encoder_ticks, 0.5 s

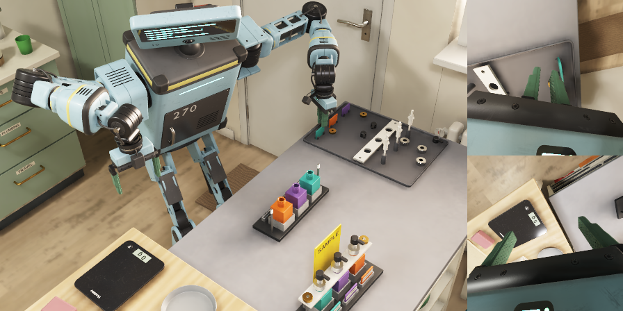R joints 9 125 25 116 123 -81 35, 403 -362 324, 0 0 -100, 0 100 0, 110. L joints 95 101 -86 137 -99 76 -64, 284 429 110, 0 0 -100, -98 19 -1, 18. Torso joints 426. Base. Camera 1574 -738 1362, -67 40 -63, 55 83 -6
2151,3467,2329,3364,3443,1129,2450,110,3128,3196,1069,3602,924,2918,1319,18,426,0,0,2048

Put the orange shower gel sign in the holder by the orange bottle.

2147,3468,2329,3364,3442,1132,2451,110,3126,3354,961,3513,923,2803,1317,18,427,0,0,2048
